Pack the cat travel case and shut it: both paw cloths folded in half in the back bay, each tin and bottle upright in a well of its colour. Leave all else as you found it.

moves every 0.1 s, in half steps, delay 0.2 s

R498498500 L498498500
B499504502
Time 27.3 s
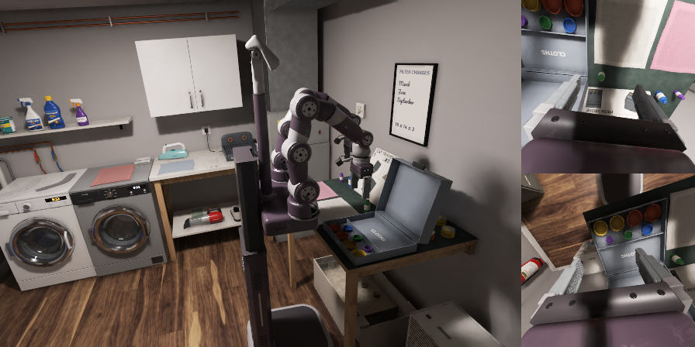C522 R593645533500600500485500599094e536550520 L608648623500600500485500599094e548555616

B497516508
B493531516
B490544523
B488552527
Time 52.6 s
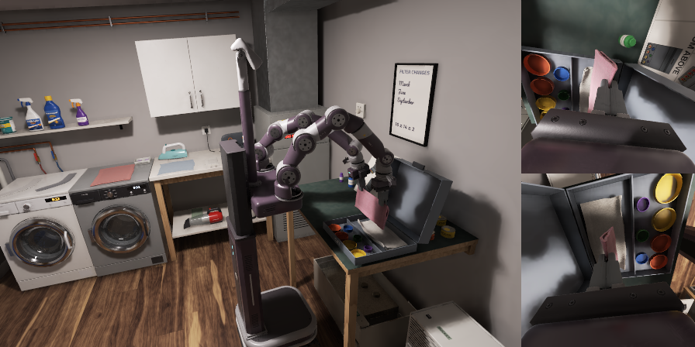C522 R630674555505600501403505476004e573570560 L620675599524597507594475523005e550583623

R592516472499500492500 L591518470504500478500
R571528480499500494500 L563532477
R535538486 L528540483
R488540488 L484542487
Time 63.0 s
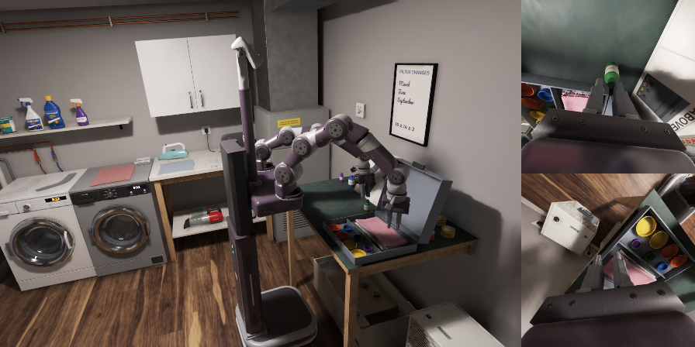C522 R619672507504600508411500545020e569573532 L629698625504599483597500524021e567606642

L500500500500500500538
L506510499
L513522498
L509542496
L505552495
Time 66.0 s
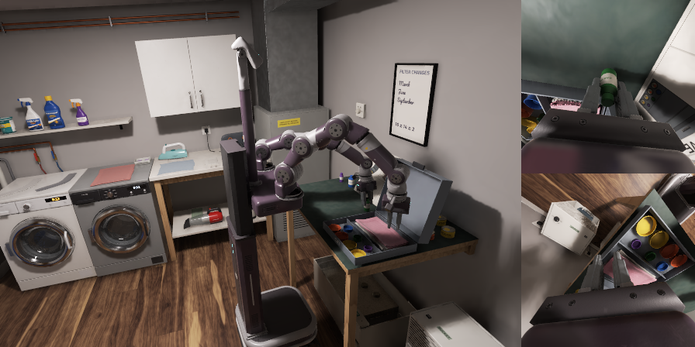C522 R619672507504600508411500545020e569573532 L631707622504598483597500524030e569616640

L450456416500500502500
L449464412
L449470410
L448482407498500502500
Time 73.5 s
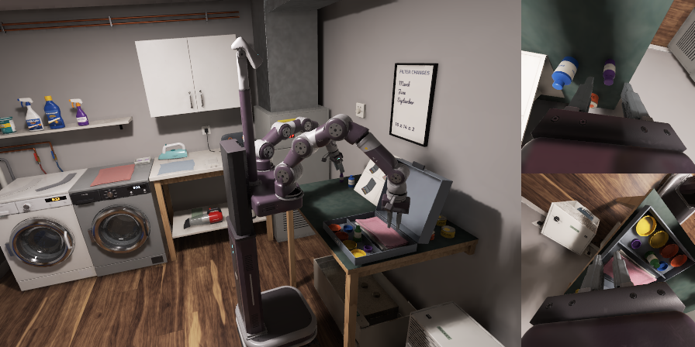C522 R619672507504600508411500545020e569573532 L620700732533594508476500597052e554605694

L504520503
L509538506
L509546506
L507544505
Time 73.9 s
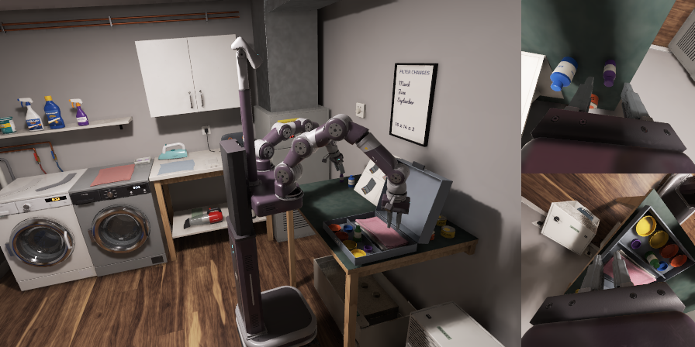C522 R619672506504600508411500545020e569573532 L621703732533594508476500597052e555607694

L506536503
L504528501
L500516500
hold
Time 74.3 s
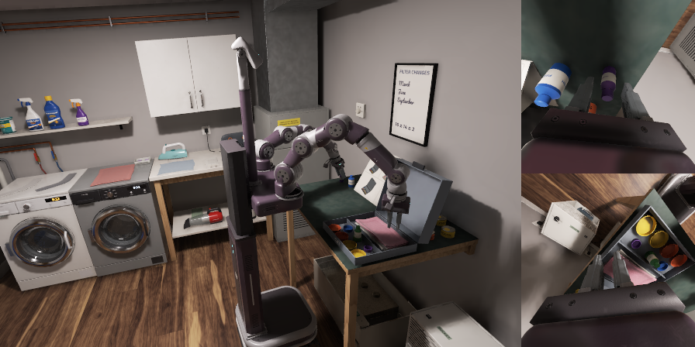C522 R619672507504600508411500545020e569573532 L623712733533594508476500597052e557617695

hold
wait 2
L498498502500500500495
hold
L498498500500500500495
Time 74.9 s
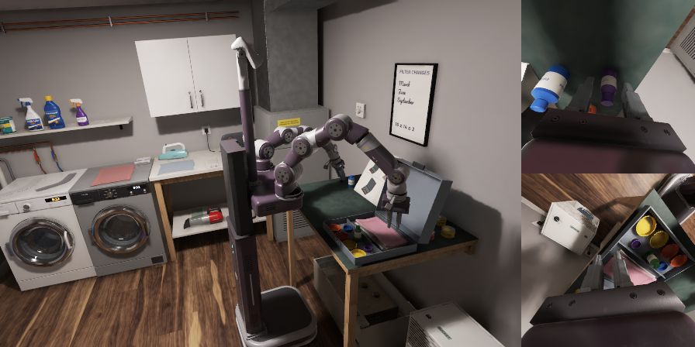C522 R619672507504600508411500545020e569573532 L623714733533594508476500597052e557619695

hold
L498498500500500500495
hold
L498498500500500500495
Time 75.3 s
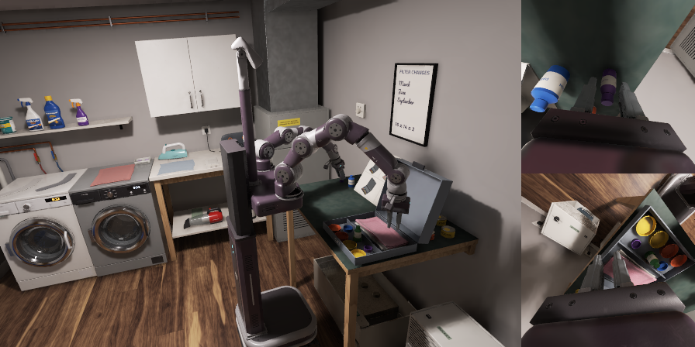C522 R619672507504600508411500545020e569573532 L623714733533594508476500597042e557619695

hold
L498498500500500498495
hold
L496498501500500500495
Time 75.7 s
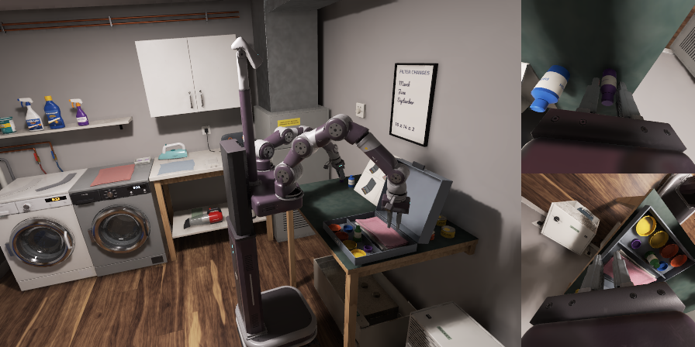C522 R619672507504600508411500545020e569573532 L623714733533594508476500597032e557619695

hold
L498498500500500500495
hold
L496486497
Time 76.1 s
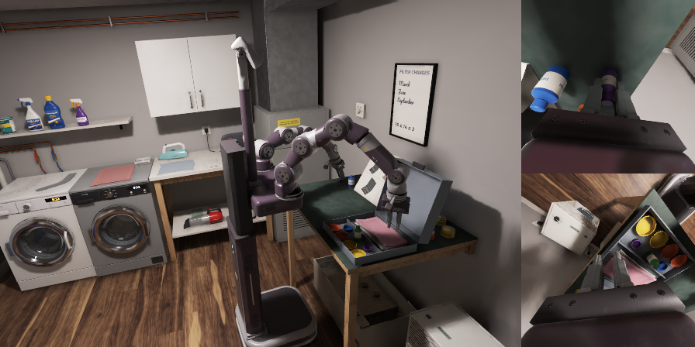C522 R619672507504600508411500545020e569573532 L623714733533594509476500597025e557619695

L491466492500502500500
L487452469500506500500
L483448434500512500500
L482452407500516500500
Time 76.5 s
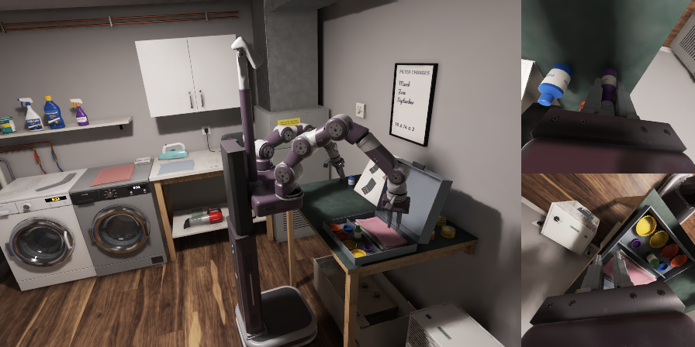C522 R619672507504600508411500545020e569573532 L622709731533594509477499597025e556615695

L484456396500518502500
L485462392498520502500
L487466390498518500500
L492472389498514500500
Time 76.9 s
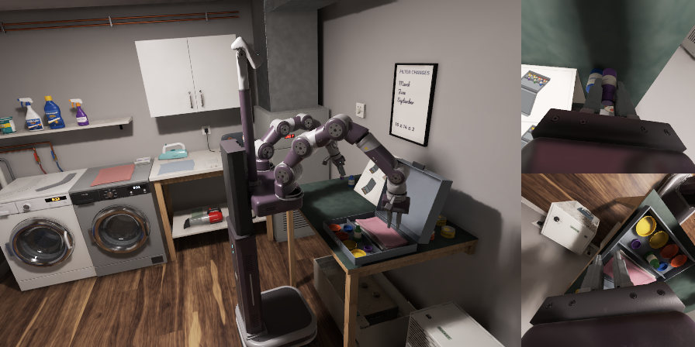C522 R619672506504600508411500545020e569573532 L620700715534594506486498599025e555599686

L494478387500514502500
L494480385500512502500
L494484385498512500500
L496486386498510500500
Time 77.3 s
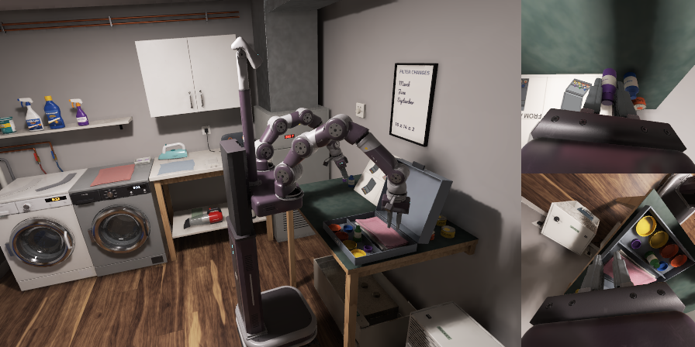C522 R619672507504600508411500545020e569573532 L618694688534594502499498600025e553589673

L498488386498508500500
L500488386500508500500
L502490387500508500500
L502492387498508500500
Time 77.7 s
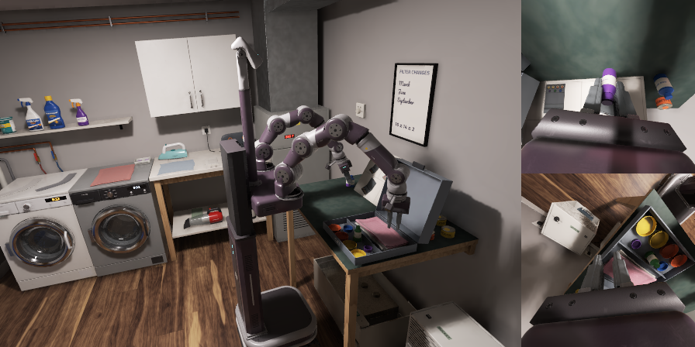C522 R619672506504600508411500545020e569573532 L618691664535594500505498600025e553584660

L500492384498508500500
L500494386500508500500
L500494386500506500500
L498496386498506500500
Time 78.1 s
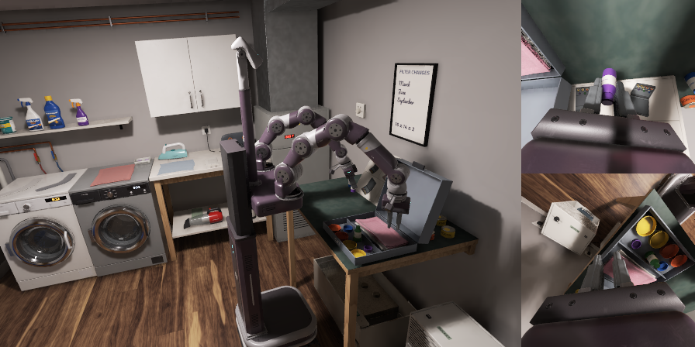C522 R619672506504600508411500545020e569573532 L619690640535594498511498599025e553582647

L498496386498508500500
L498496386498508500500
L496498387498508500500
L492500387498510500500
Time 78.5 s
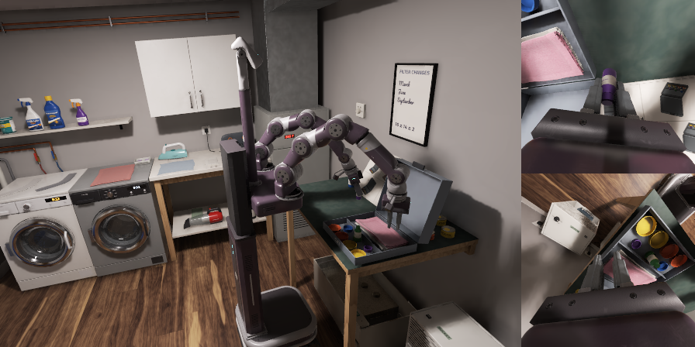C522 R619672506504600508411500545020e569573532 L620689615534594497516498599025e552585634

L492500387498510500500
L490502386498510500500
L488504386498512500500
L484508387498512500500
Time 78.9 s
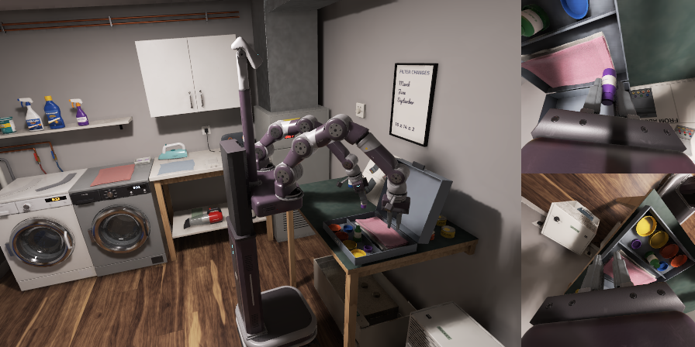C522 R619672506504600508411500545020e569573532 L619690591534594494522498597025e551590621

L481510389498514500500
L477514388498514500500
L473518390498516500500
L470522393498518500500
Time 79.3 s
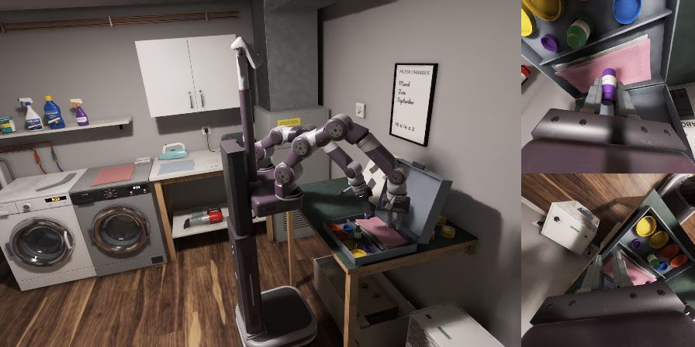C522 R619672506504600508411500545020e569573532 L616691570533594492530498595025e550598609

L470526395498520500500
L470530407496520499500
L470532430496520499500
L478526455496516501500
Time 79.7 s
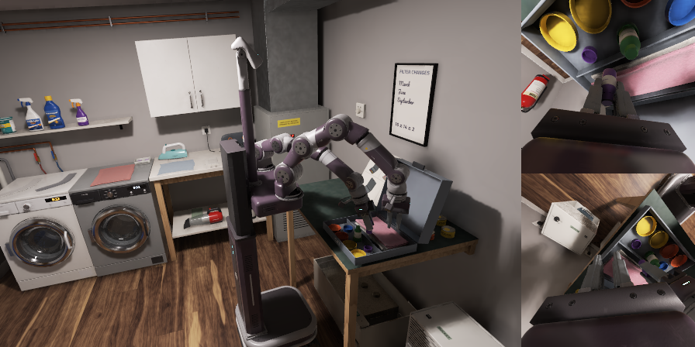C522 R619672506504600508411500545020e569573532 L611696546531594488542498591025e547612597

L487514479498510500500
hold
L496498501
L496498501
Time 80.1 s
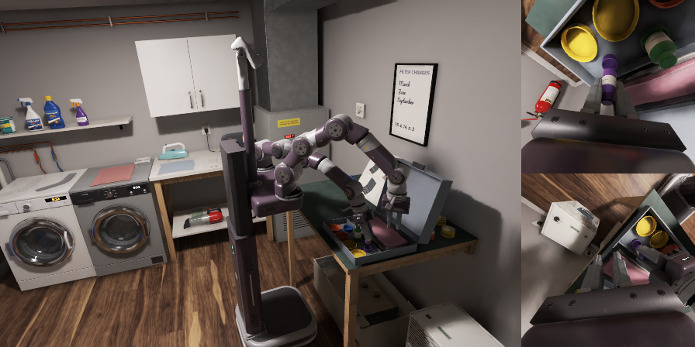C522 R619672506504600508411500545020e569573532 L607702535529594483552500586025e545622593

hold
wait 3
L497496504
hold
hold
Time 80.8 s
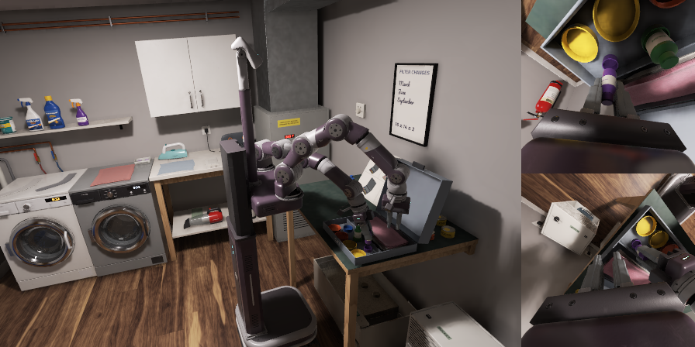C522 R619672506504600508411500545020e569573532 L607702535530594483552500586025e545622593

hold
L497516504
L499532504
L500536502
L498530502
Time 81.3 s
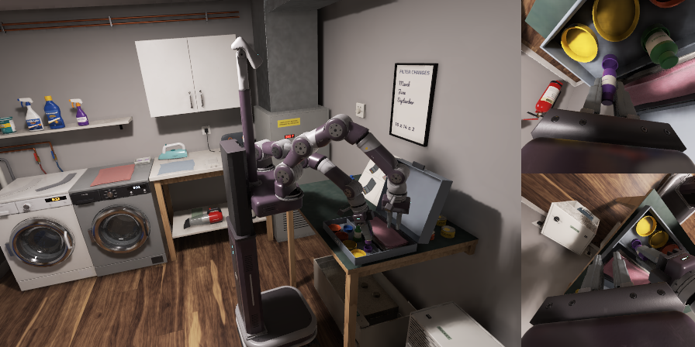C522 R619672506504600508411500545020e569573532 L607703535529594483552500586025e545623593

L496526501
L496524501
L497516504
hold
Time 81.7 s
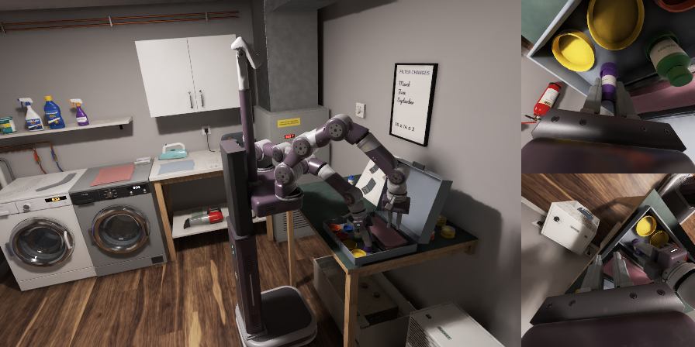C522 R619672506504600508411500545020e569573532 L607711535529594483552500586025e546631593

hold
L497502504500500500518
hold
hold
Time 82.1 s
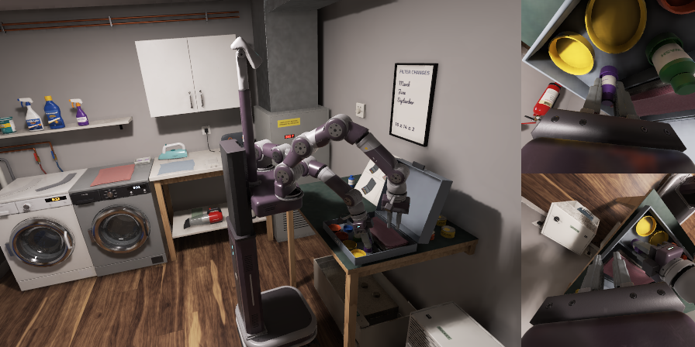C522 R619672506504600508411500545020e569573532 L607712535530594482552500586025e546633593

L495496503500500500500
L495492503
L495468503
L497442508500498500500
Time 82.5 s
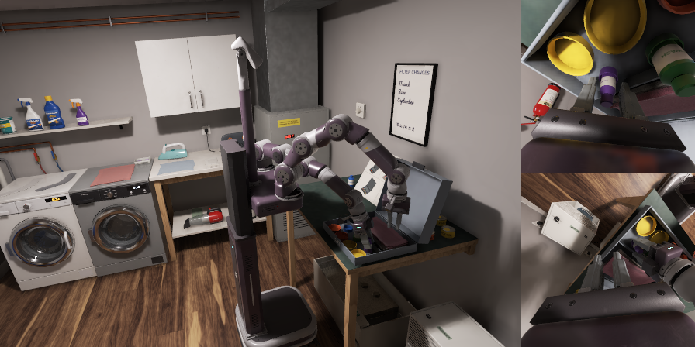C522 R619672506504600508411500545020e569573532 L607713535529594482552500586043e546633593

L499422528502492500500
L500418555502488500500
L504426580502484502500
L507442597504482503500
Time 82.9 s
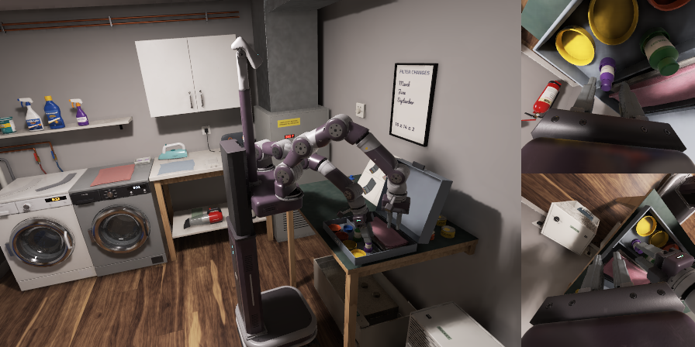C522 R619672506504600508411500545020e569573532 L607705536530594483551500586043e546621594

L510460605504484503500
L509470609504486503500
L508478611504488501500
L510484612504490501500
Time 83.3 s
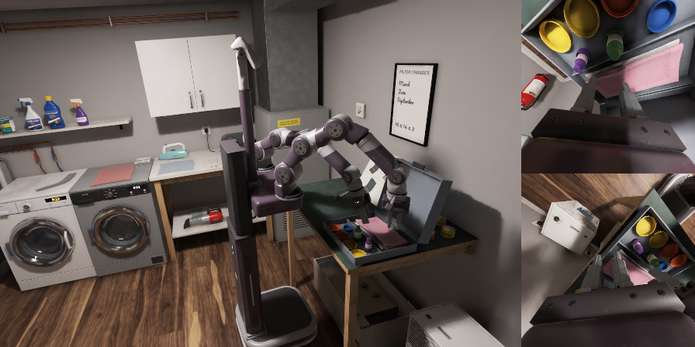C522 R619672507504600508411500545020e569573532 L609691556531594487539499592043e546600603

L510488614504492501500
L510490614502492502500
L510492612502492502500
L510496612502492500500
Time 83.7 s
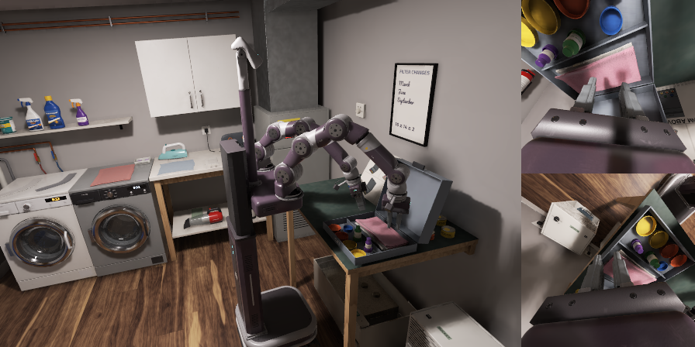C522 R619672506504600508411500545020e569573532 L612687579531595491533498594043e547589615

L512496612502492500500
L512496614502492500500
L512496612502494500500
L512498612502494500500
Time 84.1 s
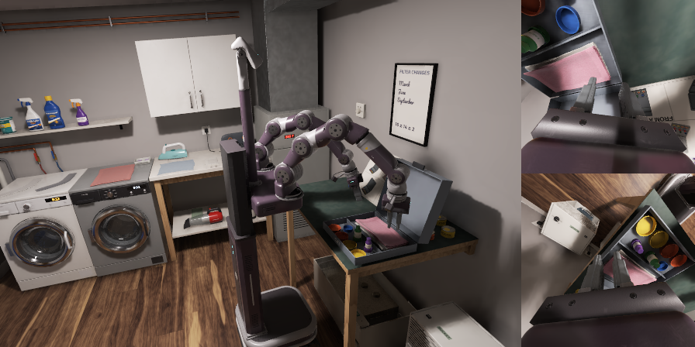C522 R619672507504600508411500545020e569573532 L614686600531595493528498596043e549583627

L512500612502492500500
L512502612502492498500
L514502612502492498500
L515502610500494500500
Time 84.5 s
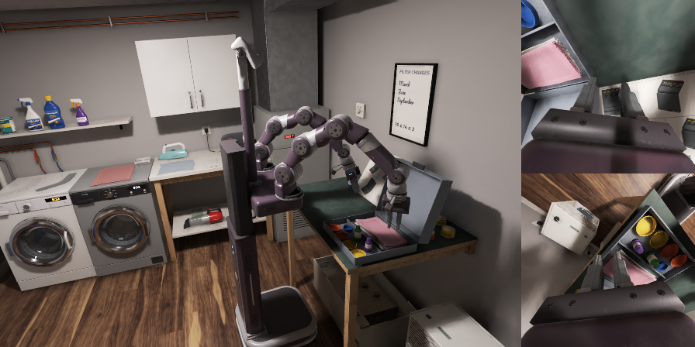C522 R619672507504600508411500545020e569573532 L617686626531595495523498597043e550581639

L515504610500494500500
L513504610500492498500
L515504610500492498500
L515506610500492498500
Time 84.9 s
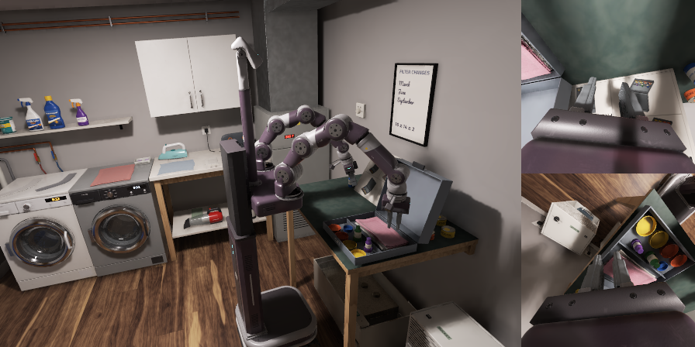C522 R619672506504600508411500545020e569573532 L620687649531595496518498598043e553582651

L517508611502492498500
L517508611502492498500
L517510611500492500500
L517510609498492498500
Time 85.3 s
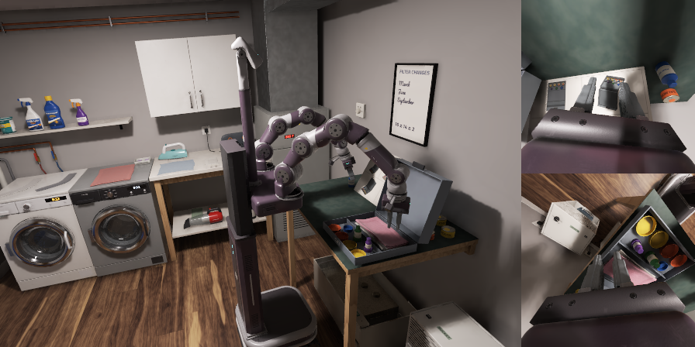C522 R619672506504600508411500545020e569573532 L624688673532595498513498599043e555586664

L517514609498492498500
L520518605500492498500
L519524587500492498500
L517526564499492496500
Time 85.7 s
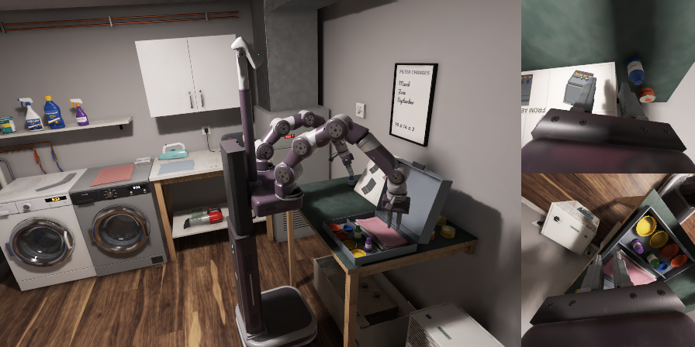C522 R619672507504600508411500545020e569573532 L628691696533595498507499600043e557594676

L512516537
L503506515500496498500
L499500504
hold
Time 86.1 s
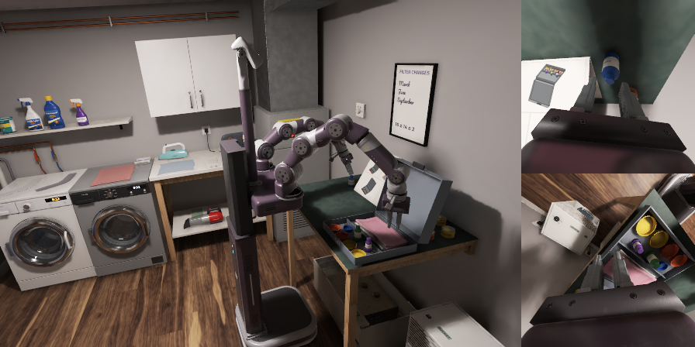C522 R619672507504600508411500545020e569573532 L631696710534594499503500600043e559604684

hold
hold
hold
hold
L498498500
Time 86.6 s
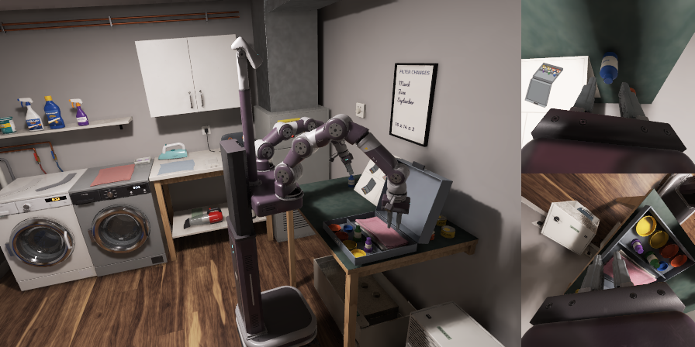C522 R619672506504600508411500545020e569573532 L632696710534594499501500600043e559604684

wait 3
L502520500500500500522
L506540501
L508548501
Re502504500 L506546501e515538505
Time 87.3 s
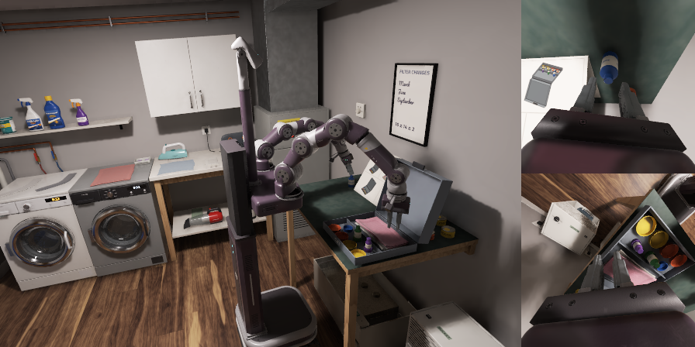C522 R619672506504600508411500545020e569573532 L632698710534594500501500600048e560606684

L504540499
L502530498
L500514500
hold
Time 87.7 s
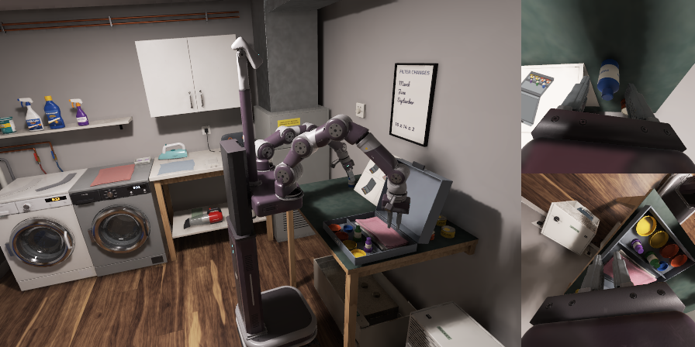C522 R619672507504600508411500545020e569574532 L634708710534594499502500600065e562614685

L498498502
hold
L498498502500500500495
hold
L498498500500500500495
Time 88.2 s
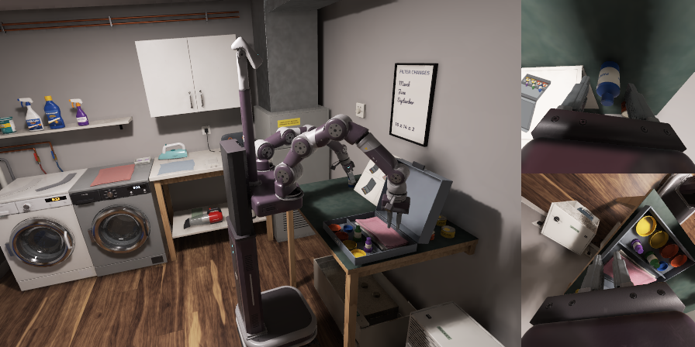C522 R619672507504600508411500545020e569574532 L634710710534594500501500600065e563616685

hold
L498498500500500500495
hold
L498498502500500498495
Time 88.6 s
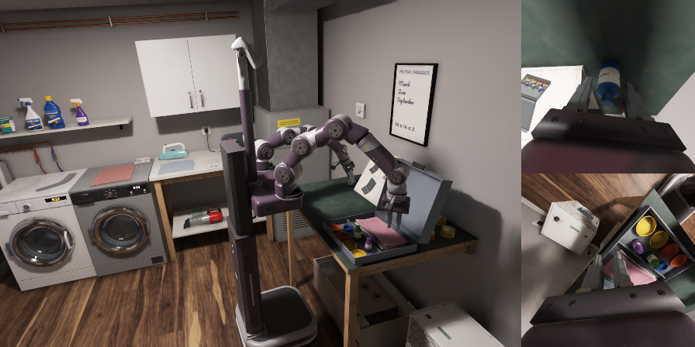C522 R619672507504600508411500545020e569574532 L634710710534594500502500600056e563616685

hold
L496498501500500500495
hold
L496498499500500500495
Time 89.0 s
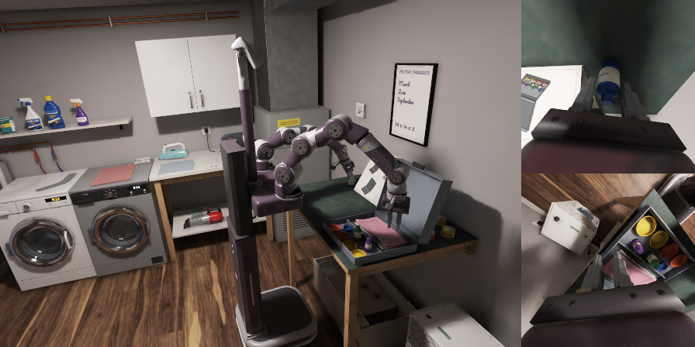C522 R619672507504600508411500545020e569574532 L635710710535594500501500600046e563616685

hold
L498498500500500500495
hold
L496496499498500500495
